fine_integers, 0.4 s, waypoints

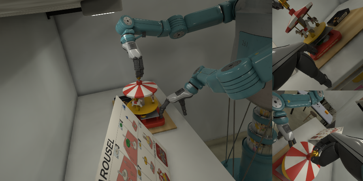R 582 -82 1051, 0 0 -100, -12 99 0, 19, tips 14 29 124, 24 62 126, 6 63 125. L 446 -39 838, 16 1 -99, -99 -6 -16, 96, tips 15 12 123, 24 -106 124, 6 -106 126. Base. Camera 624 678 1338, -3 -90 -44, -99 9 -13
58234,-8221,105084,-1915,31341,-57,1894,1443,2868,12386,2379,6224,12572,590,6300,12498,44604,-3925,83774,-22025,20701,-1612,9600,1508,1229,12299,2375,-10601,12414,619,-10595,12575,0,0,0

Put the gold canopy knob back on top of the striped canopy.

58257,-8193,104852,-1921,31340,-60,435,1647,4052,12082,2330,5516,12364,569,5904,12377,44636,-3887,83679,-22055,20719,-1571,9582,1522,1160,12339,2369,-10622,12455,592,-10570,12606,3,10,-2
